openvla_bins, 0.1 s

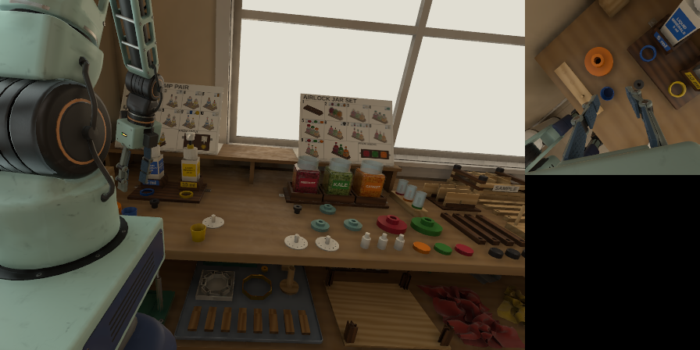R -374 14 746, -31 85 43, 39 -29 87, 60. Base. Camera 1289, 8 -93 -35

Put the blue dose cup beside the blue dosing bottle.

128 137 127 129 119 127 111 128 128 128
